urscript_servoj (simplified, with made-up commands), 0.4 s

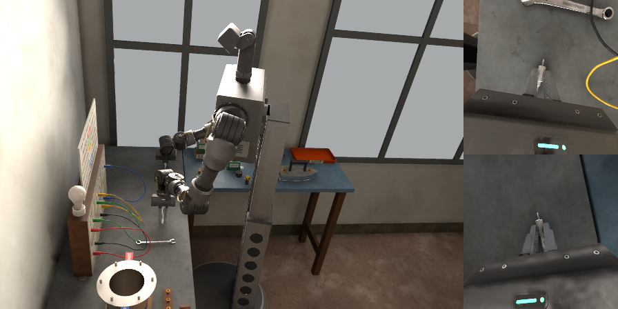R joints 6 25 -30 82 6 -83 102, 428 -400 17, 9 -44 -89, -98 -19 0, 12. L joints 13 1 -62 75 19 -104 141, 332 78 16, -8 39 -92, 98 20 0, 12. Torso joints 941. Base. Camera 25 1517 1317, 2 -85 -52, -99 -9 12
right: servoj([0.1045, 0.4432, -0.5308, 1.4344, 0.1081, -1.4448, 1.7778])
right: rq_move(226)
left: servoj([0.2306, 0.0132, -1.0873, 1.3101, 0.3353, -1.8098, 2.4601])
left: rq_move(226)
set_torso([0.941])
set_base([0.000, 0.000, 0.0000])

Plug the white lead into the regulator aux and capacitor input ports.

right: servoj([0.0951, 0.4532, -0.5266, 1.4657, 0.1018, -1.4564, 1.7684])
right: rq_move(255)
left: servoj([0.2332, 0.0199, -1.0944, 1.3322, 0.3340, -1.8264, 2.4584])
left: rq_move(255)
set_base([0.000, 0.000, -0.0002])
